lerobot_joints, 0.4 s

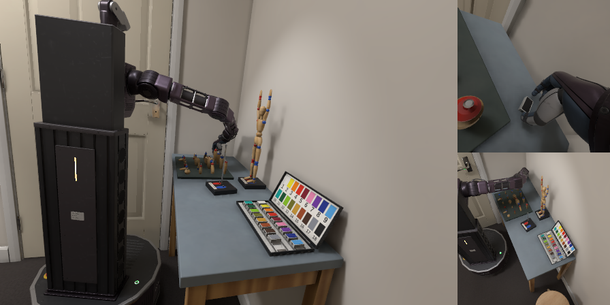R joints 44 76 -69 65 132 -49 -80, 433 -465 26, 1 0 -100, 74 68 1, 25, tips 12 13 104, 12 65 106, 6 37 62, -9 34 55, -18 33 49. Torso joints 593. Base. Camera -866 -491 345, 97 -4 -22, -1 -99 12
{"j1.pos": 43.8, "j2.pos": 76.2, "j3.pos": -68.5, "j4.pos": 65.1, "j5.pos": 132.0, "j6.pos": -49.0, "j7.pos": -79.7, "grip.pos": 31, "thumb_x.pos": 12.3, "thumb_y.pos": 13.3, "thumb_z.pos": 104.2, "index_x.pos": 12.0, "index_y.pos": 65.3, "index_z.pos": 105.9, "middle_x.pos": 5.6, "middle_y.pos": 36.9, "middle_z.pos": 62.2, "ring_x.pos": -8.5, "ring_y.pos": 33.8, "ring_z.pos": 55.2, "little_x.pos": -18.3, "little_y.pos": 33.4, "little_z.pos": 49.5, "t1.pos": 592.6, "forward.pos": 0.0, "left.pos": 0.0, "turn_left.pos": 0.0}

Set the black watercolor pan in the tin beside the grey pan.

{"j1.pos": 43.3, "j2.pos": 76.0, "j3.pos": -68.4, "j4.pos": 64.8, "j5.pos": 132.3, "j6.pos": -48.9, "j7.pos": -80.1, "grip.pos": 25, "thumb_x.pos": 12.3, "thumb_y.pos": 18.3, "thumb_z.pos": 104.2, "index_x.pos": 12.0, "index_y.pos": 57.3, "index_z.pos": 104.9, "middle_x.pos": 5.6, "middle_y.pos": 36.9, "middle_z.pos": 61.5, "ring_x.pos": -8.6, "ring_y.pos": 34.0, "ring_z.pos": 54.5, "little_x.pos": -17.3, "little_y.pos": 32.4, "little_z.pos": 50.5, "t1.pos": 592.5, "forward.pos": 0.0, "left.pos": 0.0, "turn_left.pos": 0.0}
